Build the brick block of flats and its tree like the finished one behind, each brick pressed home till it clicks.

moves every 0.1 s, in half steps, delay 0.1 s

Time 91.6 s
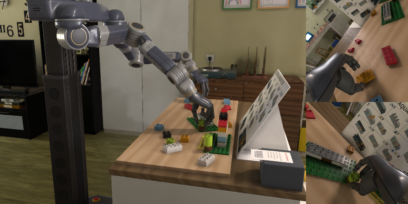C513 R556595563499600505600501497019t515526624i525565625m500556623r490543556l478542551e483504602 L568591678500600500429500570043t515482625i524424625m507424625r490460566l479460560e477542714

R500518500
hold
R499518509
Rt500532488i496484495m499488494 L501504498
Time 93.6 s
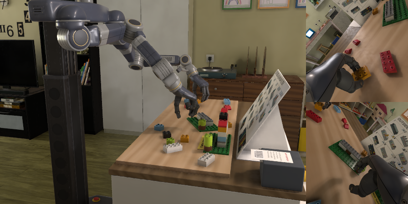C513 R534588565499600503589499545043t515518624i524576625m506576625r490541566l478540559e479501606 L568595667500600500421500562027t515474624i524432625m507432625r490460560l479460555e477546712

R442508505498462499500l501499501 L493478393500466500500r500499497l500499498
R439510506500462500500 L492482392498466499500
R439508506498464499500 L490484394500466500500
R439508506498464499500e497520501 L492486395500466500500r500499499l500499498
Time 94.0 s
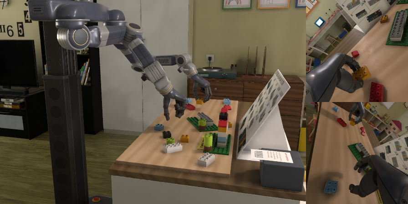C513 R522590567500600502573499568043t515518624i524576625m506576625r490541566l479539560e478506607 L566590643499600500408499540027t515474624i524432625m507432625r490459557l478459553e484549705

R442508505498464499500e498518499 L493486393501464498500
R447508504498466499500e497520501 L492484392501464498500
R459506504500476500500 L492486392500466500500r500499499
R475502503499486502500 L493484393500466500500
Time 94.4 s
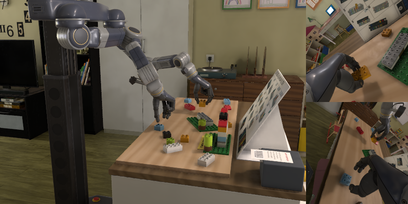C513 R511591568501600501555499584043t515518624i524576625m506576625r490541566l479539560e477509608 L565588620499600500401499515027t515474624i524432625m507432625r490458556l478458551e499553690

R488500500 L492484395501466498500e569490404
R496500499500498500500 L490486394499466497500e564484398
L492488399498470499500e552482398
L492492414500474500500e538482405
